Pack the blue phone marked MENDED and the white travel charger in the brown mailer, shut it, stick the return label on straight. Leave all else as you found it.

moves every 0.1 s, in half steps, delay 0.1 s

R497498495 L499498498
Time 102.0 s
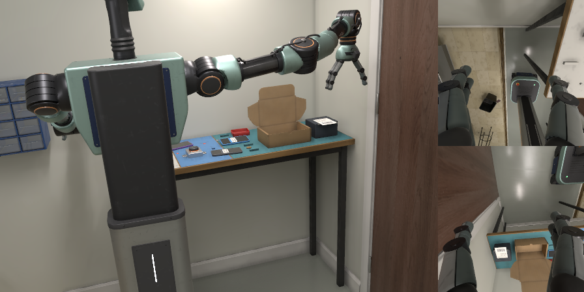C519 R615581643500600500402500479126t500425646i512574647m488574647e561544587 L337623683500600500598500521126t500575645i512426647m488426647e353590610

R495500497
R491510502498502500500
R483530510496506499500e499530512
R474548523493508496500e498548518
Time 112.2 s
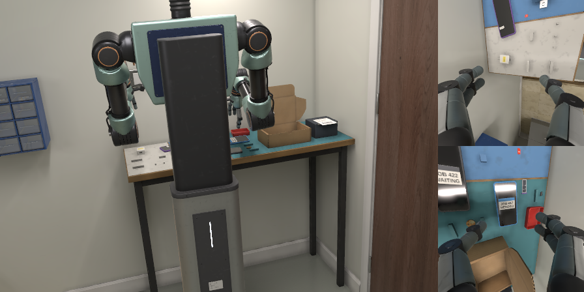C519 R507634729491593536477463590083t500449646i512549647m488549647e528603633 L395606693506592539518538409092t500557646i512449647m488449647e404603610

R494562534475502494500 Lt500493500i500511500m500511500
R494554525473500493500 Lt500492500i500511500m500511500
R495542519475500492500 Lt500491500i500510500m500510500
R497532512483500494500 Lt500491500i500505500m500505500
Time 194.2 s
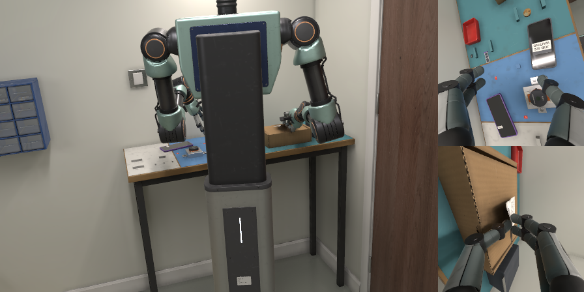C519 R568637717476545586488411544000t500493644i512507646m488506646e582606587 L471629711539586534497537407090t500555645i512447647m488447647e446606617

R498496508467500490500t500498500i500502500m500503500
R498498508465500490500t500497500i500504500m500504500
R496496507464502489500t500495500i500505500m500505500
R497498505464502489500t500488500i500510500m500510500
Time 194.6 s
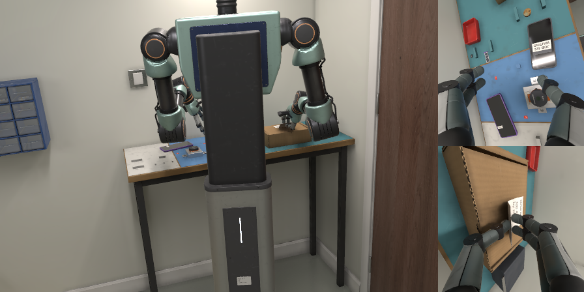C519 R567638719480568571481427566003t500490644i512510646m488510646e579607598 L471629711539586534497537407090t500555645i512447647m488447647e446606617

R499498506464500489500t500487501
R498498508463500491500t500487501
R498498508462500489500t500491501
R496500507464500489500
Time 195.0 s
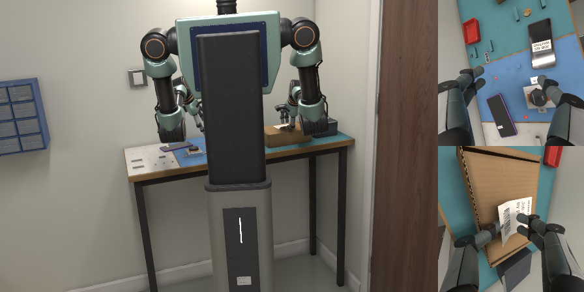C519 R567639720486585550477448582025t500476645i512518646m488518646e573606613 L471629711539586534497537407090t500555645i512447647m488447647e446606617

R497500505464500489500t500498500i500501500
R497500505464500489500
R497500505462500489500t500502500
R497502503464500489500t500503500
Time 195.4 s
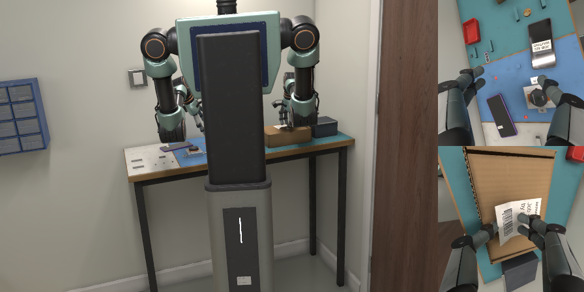C519 R567639721493596526474473593028t500474645i512519646m488518646e568601628 L471629711539586534497537407090t500555645i512447647m488447647e446607617

R497502503464500489500t500504500
R497504503464500489500t500504500
R499504506464500489500t500503500
R499506504465500490500t500503500
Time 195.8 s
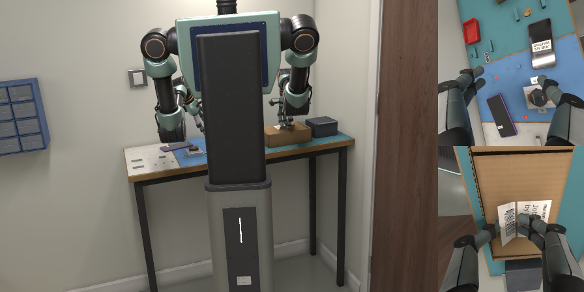C519 R567641721500600500473500596024t500478646i512519646m488519646e564593643 L471629711539586534497538407090t500555645i512447647m488447647e446607617

R500506502473500493500t500503500
R500504500482500496500t500497500i500506500m500506500
R501502496t500490500i500513501m500513501
R502502492t500487500i500515501m500515501
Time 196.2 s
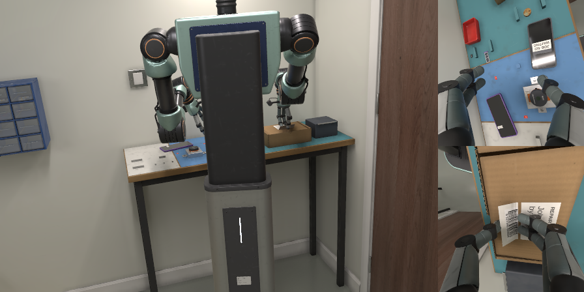C519 R567641722504599485473515595025t500478645i512520645m488520645e563586651 L471629711539586534497537407090t500555645i512447647m488447647e446607617

R503502488500500500500t500486500i500516501m500516501
R503502488t500488500i500515502m500515502
R502504490t500498500i500513502m500513502
R501504494t500503500i500511502
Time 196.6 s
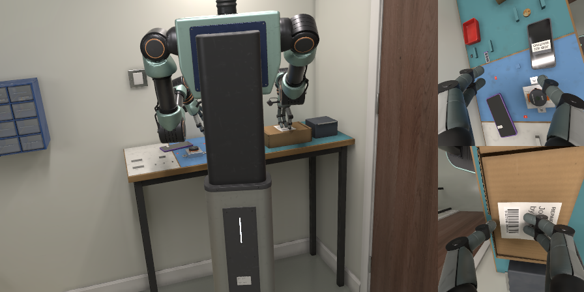C519 R567641720504599485473515595049t500464645i512530646m488530646e563587649 L471629710539586534497538407090t500555645i512447647m488447647e446607617

R501506494m500509501
R501506494
R501502494504500501500i500507501m500507501
R501498494510500502500m500505501
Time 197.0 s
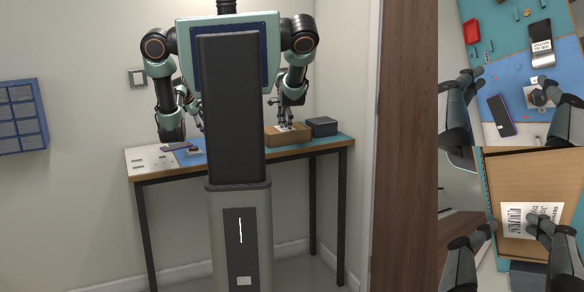C519 R567640719504599486473514595049t500468646i512534646m488535646e563589648 L471629711539586534497537407090t500555645i512447647m488447647e446606617

R501494494516500504500i500504501m500503501
R501488494517500506500i500501501m500499501
Ri500495500m500494500
R501492496506500501500i500493499m500493499
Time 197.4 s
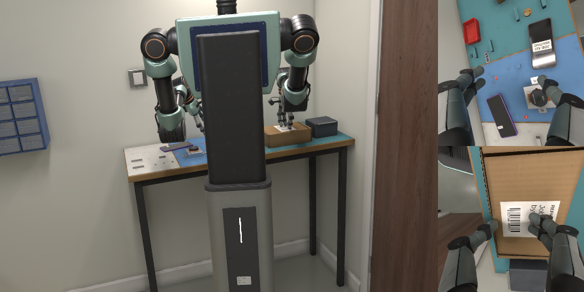C519 R567639719501600496473504596051t500468646i512537647m488536647e564593642 L471629711539586534497537407090t500555645i512447647m488447647e446607617

Ri500493499m500494499
hold
R498500500
R492498508502502500500
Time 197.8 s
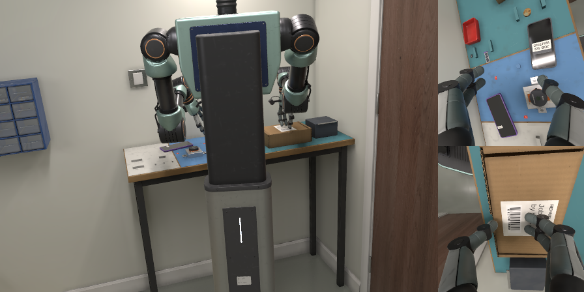C519 R567639719501600497473503596045t500468646i512530647m488530646e564593642 L471629711539586533497537407090t500555645i512447647m488447647e446607617

R484498517506504501500
R475498529510504502500
R471500534512504503500
R478500530
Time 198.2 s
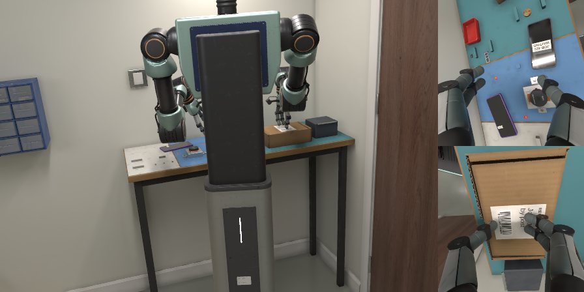C519 R563639725500600502475498597045t500468646i512530647m488530646e562592644 L471629711539586534497537407090t500555645i512447647m488447647e446607617

R489504520504502501500
R496514509
R500520502
R500516498
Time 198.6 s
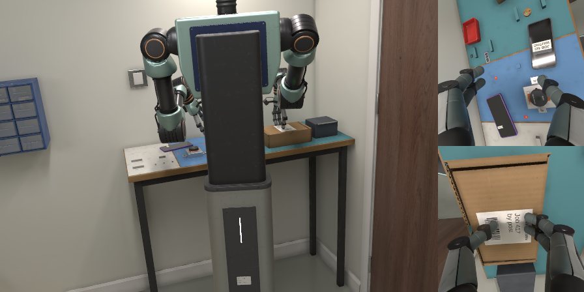C519 R561641728499600504476496597045t500468645i512530646m488530646e561590646 L471629711539586534497537407090t500555645i512447647m488447647e446607617

R501508496t500501500
R501496496
R506486499
R531484507
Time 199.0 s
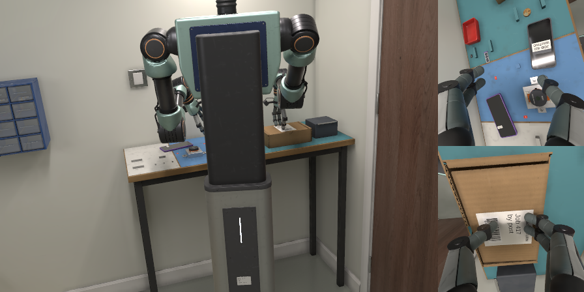C519 R562641728499600504476496597044t500469645i512530646m488530646e561590646 L471629711539586533497537407090t500555645i512447647m488447647e446607617

R557492512502500500500
R548508507
R518518502
R500514498
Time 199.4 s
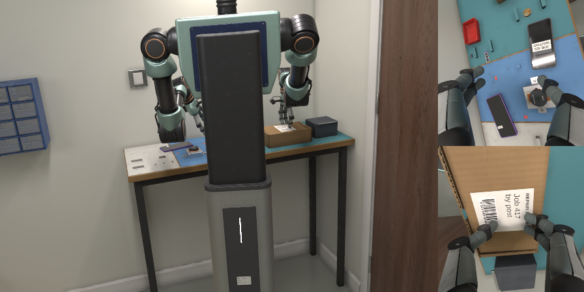C519 R570641730499600504476496597044t500469645i512530646m488530646e567588648 L471629711539586534497538407090t500555645i512447647m488447647e446607617

R499508498
R499496498
R497486495
R488484483
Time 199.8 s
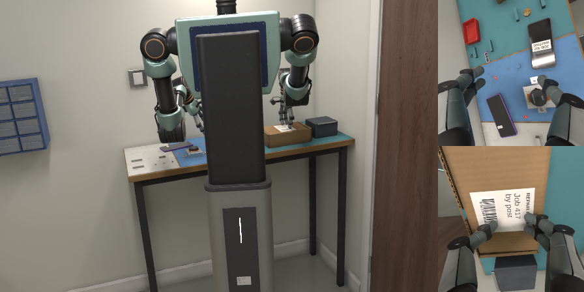C519 R569641730499600504476496597044t500469645i512530646m488530646e566589648 L471629711539586533497537407090t500555645i512447647m488447647e446607617

R476492470
R480508473
R491520487
R499516498
